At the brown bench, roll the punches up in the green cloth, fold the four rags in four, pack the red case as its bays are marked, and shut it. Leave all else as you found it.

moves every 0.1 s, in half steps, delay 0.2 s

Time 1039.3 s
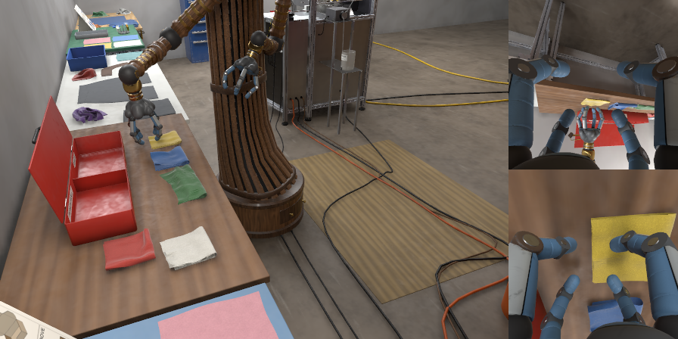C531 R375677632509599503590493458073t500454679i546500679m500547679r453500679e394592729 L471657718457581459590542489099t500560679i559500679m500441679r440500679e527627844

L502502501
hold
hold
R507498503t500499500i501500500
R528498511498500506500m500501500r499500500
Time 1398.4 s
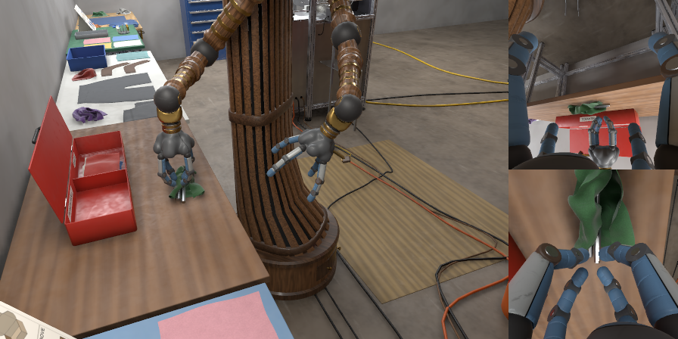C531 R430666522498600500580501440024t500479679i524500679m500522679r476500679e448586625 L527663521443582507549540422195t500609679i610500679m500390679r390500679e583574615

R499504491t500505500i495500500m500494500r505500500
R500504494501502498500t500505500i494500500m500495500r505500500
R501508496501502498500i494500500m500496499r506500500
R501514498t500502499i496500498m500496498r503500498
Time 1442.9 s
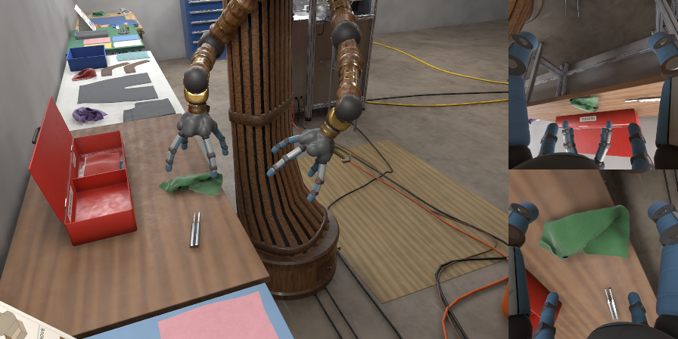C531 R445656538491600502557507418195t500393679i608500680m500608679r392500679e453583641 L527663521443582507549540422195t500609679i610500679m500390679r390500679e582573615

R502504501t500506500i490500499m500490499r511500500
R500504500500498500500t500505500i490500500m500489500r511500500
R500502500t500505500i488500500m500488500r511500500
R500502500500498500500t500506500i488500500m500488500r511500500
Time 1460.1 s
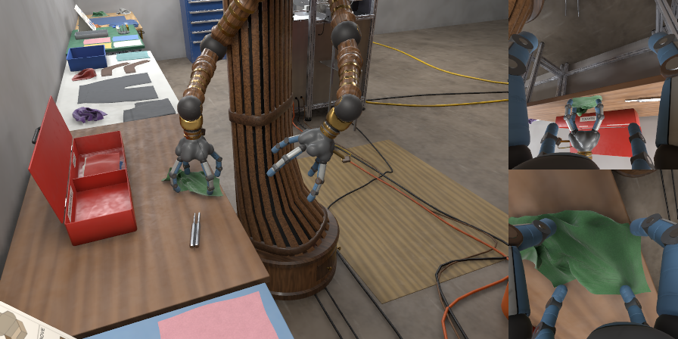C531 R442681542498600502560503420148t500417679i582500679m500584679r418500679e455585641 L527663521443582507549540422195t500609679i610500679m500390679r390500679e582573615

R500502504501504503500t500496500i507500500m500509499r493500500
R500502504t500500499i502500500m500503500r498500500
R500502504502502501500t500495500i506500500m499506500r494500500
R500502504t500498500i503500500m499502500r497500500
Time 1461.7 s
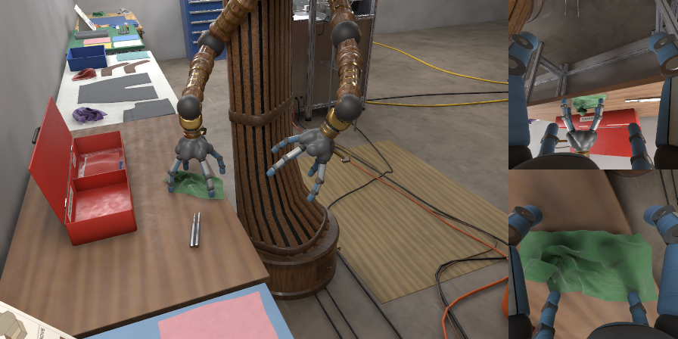C531 R441681545498600503555503417192t500396679i604500679m500608678r396500679e453582643 L527663521443582507549540422195t500609679i610500679m500390679r390500679e582573615

Rr497500500
R501502503m500500501
Rm500498501
hold
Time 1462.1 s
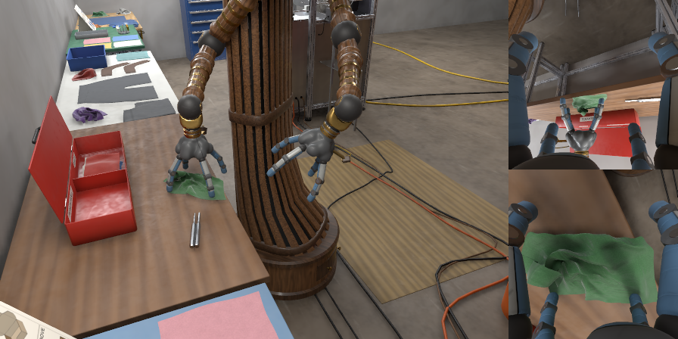C531 R441681546497600503554504416195t500390679i610500679m500613678r391500679e454582644 L527663521443582507549540422195t500609679i610500679m500390679r390500679e582573615

Rm500496501
hold
R501494503500500500500m500495501
R499478504m500495502
R499466504498500499500m500497501
R501462503497500497500m501500500
R501462503m500501499
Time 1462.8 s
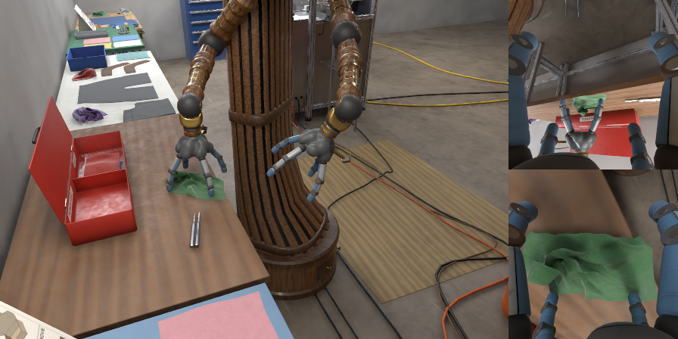C531 R441679546498600502554503416195t500390679i610500679m500609679r390500679e454581644 L527663521443582507549540422195t500609679i610500679m500390679r390500679e582573615

R499462502498500499500e483482506
R497470501496500499500t500502500i498500500m500499500r502500500e475476504
R494482500499502497500t500505501i493500502m500493502r507500502e482484497
R490488498t500502500i499500500m500498500r501500500
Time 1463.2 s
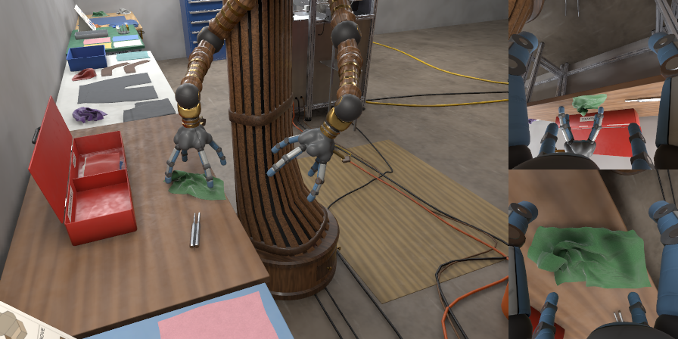C531 R441671546499600500554501416195t500391679i610500679m500609679r390500679e452578647 L527663521443582507548540422195t500609679i610500679m500390679r390500679e582573615

R489492496500504500500t500504500i496500499m500496499r503500499
R489492496m500498499r502500499
R491492496500504500500t500503499i497500499m500496499r503500499
R490492498t500503500i495500500m500495500r504500500
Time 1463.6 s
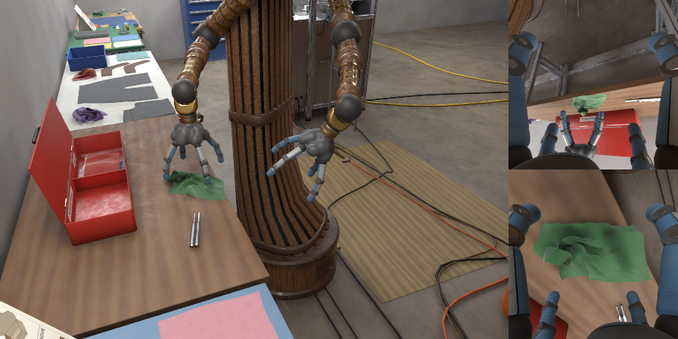C531 R439668545500600500553500415191t500394679i606500680m500605679r394500680e449575647 L526663521443582507549540422195t500609679i610500679m500390679r390500679e582573615

R490492498498504499500t500503500i495500500m500495500r505500500
R490492498t500508500i495500500m500495500r505500500
R490494498500502500500t500503500i495500500m500495500r504500500
R490492498500504500500t500506500i495500500m500495500r504500500
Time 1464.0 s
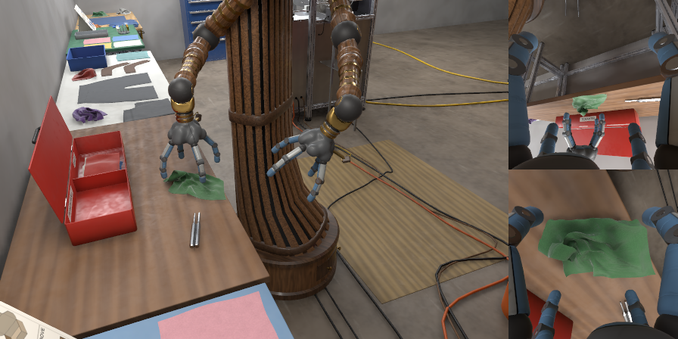C531 R437667544500600500550500414180t500399679i599500679m500599679r400500679e449575646 L527663521443582507549540422195t500609679i610500679m500390679r390500679e582573615

R491492496t500504500i495500500m500495500r504500500
R491492496500502500500t500506500i495500500m500495500r508500500
R491492496500504500500t500507500i495500500m500495500r504500500
R491492496t500508500i495500500m500495500r504500500
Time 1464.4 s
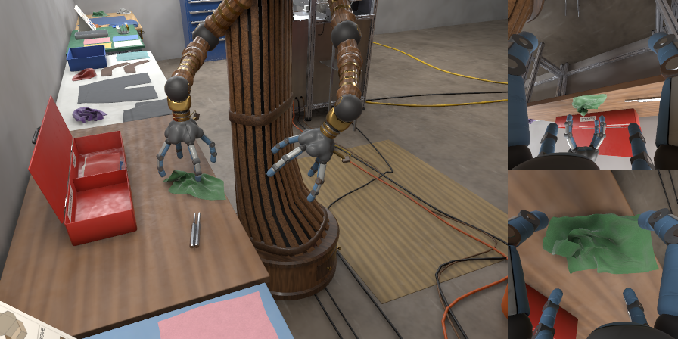C531 R435665543500600499548499412166t500407679i593500679m500593679r405500679e448575645 L527663521443582507549540422195t500609679i610500679m500390679r390500679e582573615

R491492496499502502500i495500500m500494500r504500500
R488492498499504502500t500506500i495500500m500494500r509500500
R488492498500504500500i495500500m500494500r505500500
R490492498t500506500i495500500m500494500r505500500
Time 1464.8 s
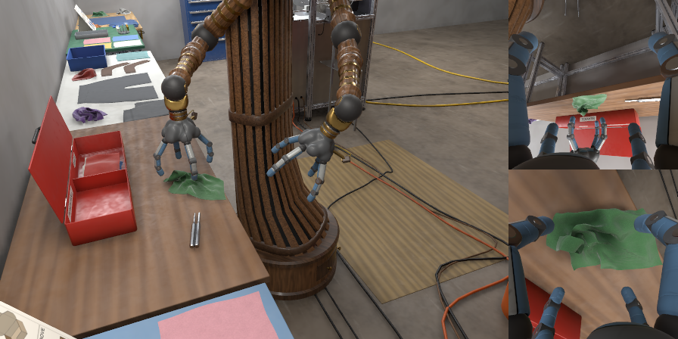C531 R433664542500600499546500411152t500415679i587500679m500587679r411500679e447575644 L527663521443582507549540422195t500609679i610500679m500390679r390500679e582573615

R490492498500504500500i495500500m500494500r505500500
R490492498t500506500i495500500m500494500r509500500
R491492496500504500500i495500500m500494500r505500500
R491492496t500506500i495500500m500495500r505500500
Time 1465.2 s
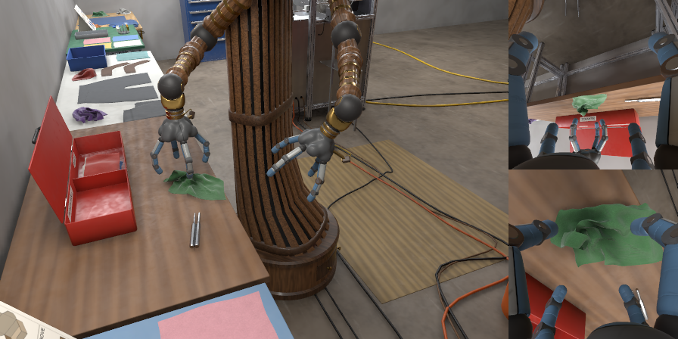C531 R430662541500600500544500410138t500422679i582500679m500579679r418500679e447575643 L527663521443582507549540422195t500609679i610500679m500390679r390500679e582573615

R491492496500502500500i495500500m500495500r505500500
R490492498500502500500t500501500i495500500r505500500
Rt500501500i495500500r504500500
Rt500504500i495500500m500495500r505500500
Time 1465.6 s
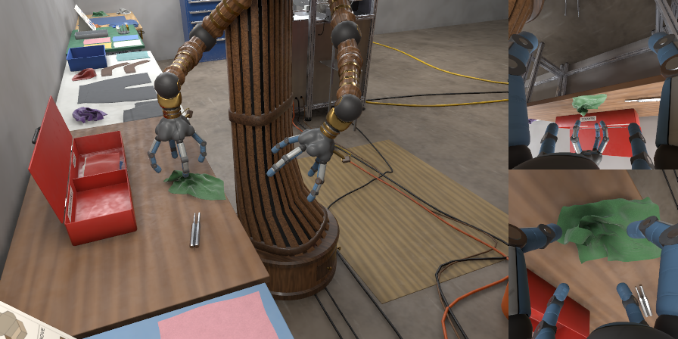C531 R428661540500600500542500409125t500428679i576500679m500573679r425500679e446575642 L527663521443582507549540422195t500609679i610500679m500390679r390500679e582573615

Rt500501500i498500500m500499500r501500500
Ri499500500
R499504504499504502500t500504500i495500500m500497500r504500500
R491514507500512500500t500504500m500495500r505500500
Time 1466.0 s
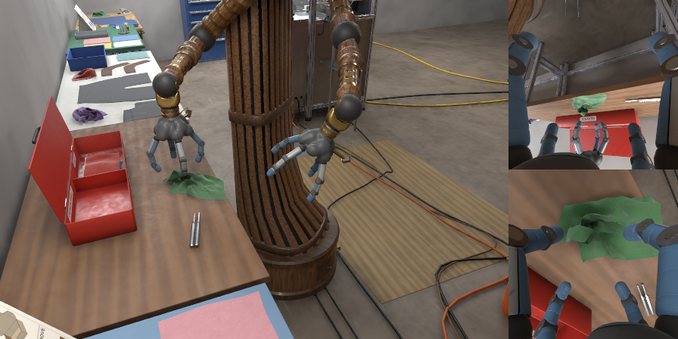C531 R427661540500600500541500409119t500431679i571500679m500569679r430500679e445575642 L527663521443582507549540422195t500609679i610500679m500390679r390500679e582573615

R488520510500518500500t500501500i499500500m500499500r501500500
R486522510500520500500t500504500i495500500m500495500r505500500
R486524510500518500500t500510500i490500500m500491500r510500500
R486524510500518500500t500503500i495500500m500495500r505500500
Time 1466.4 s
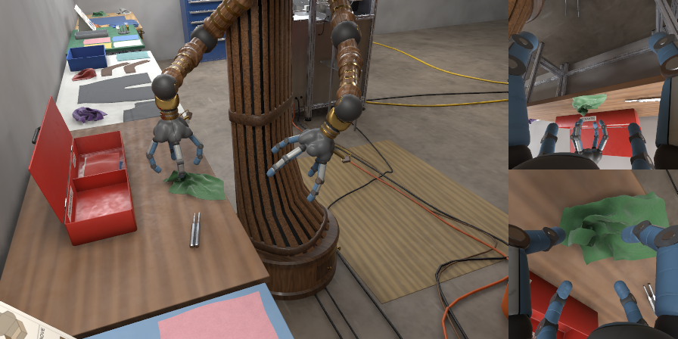C531 R425663541500600500534500406114t500433679i567500679m500566679r433500679e447577642 L527663521443582507549540422195t500609679i610500679m500390679r390500679e582573615

R485524511499520502500t500507498i489500498m500489498r511500498
R485524511499520502500t500504500i497500500m500497500r503500500
R485522511500518500500t500509500i493500500m500493500r508500500
R486522510500518500500t500510501i491500501m500491501r509500501
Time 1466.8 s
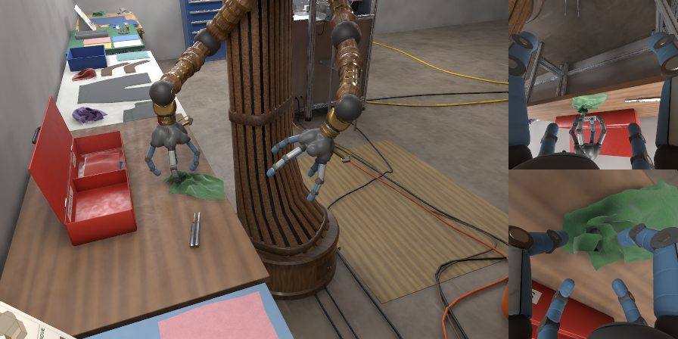C531 R422669542500600500520500402100t500440679i559500678m500559678r441500679e451580642 L527663521443582507549540422195t500609679i610500679m500390679r390500679e582573615

R488522508500514500500t500502499i494500499m500494499r506500499
R494520504500508500500t500501500i500500501m500500501r501500500
R499516502t500503500i497500500m500497500r502500500
R501516503t500506500i493500499m500494499r507500499
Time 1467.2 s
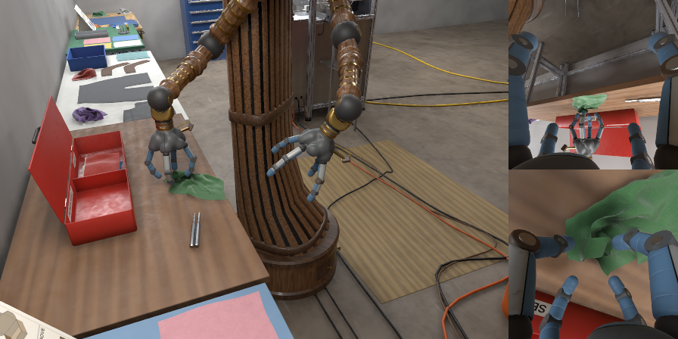C531 R419674544500600500507500400080t500450679i550500678m500550678r450500679e453583641 L527663521443582507549540422195t500609679i610500679m500390679r390500679e582573615

R501516503t500500501i499500500m500499500r501500500
R499516502t500501500i498500500m500498500r502500500
R500516500502500501500i501500501m500501501r499500501
R502516501t500501500
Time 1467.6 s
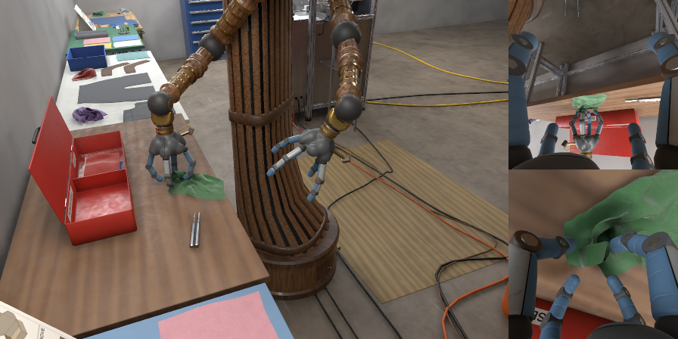C531 R419678544500600500506500400074t500453679i546500678m500547678r454500678e454584640 L527663521443582507549540422195t500609679i610500679m500390679r390500679e582573615

R502514501t500498500i503500500m500503500r497500500
R500506500499498502500r497500500
Rt500495500i506500500m500506501r494500500
R502502501500498500500m500507501
